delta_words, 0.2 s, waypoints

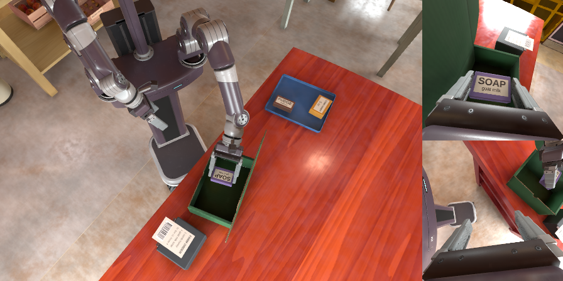R -223 892 518, 45 90 -3, 44 -25 -86, 94. L 13 975 316, -24 62 -75, -95 0 30, 80. Base. Camera 1122, -3 90 43, 100 3 0

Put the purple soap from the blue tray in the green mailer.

R right 0 tipaway 0 L left 17 up 1 near 39 tipnear 1 cw 3 close 2 B500500500
